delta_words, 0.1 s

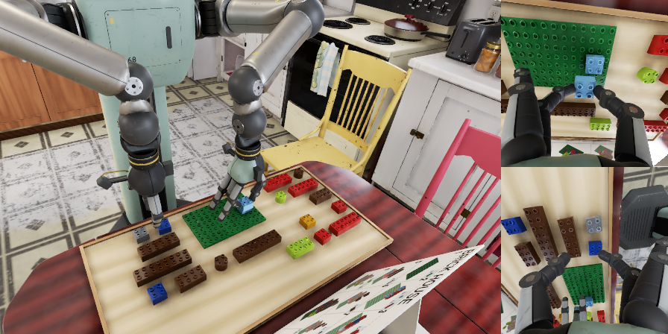R -194 549 538, -1 100 0, -50 0 87, 43, tips 0 -32 145, 23 102 130, 0 30 147, -23 102 130. L 25 572 625, 2 100 1, 83 -2 56, 25, tips 0 22 144, 23 -87 142, 0 -20 146, -23 -87 142. Base. Camera 1411, 4 60 80, 100 -7 0

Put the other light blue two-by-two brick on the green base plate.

R right 0t500500500i500501499m500499500r500501499 L left 38 down 7 near 4 tipaway 0 close 15t500476490i500496497m500535482r500496497 B500500500
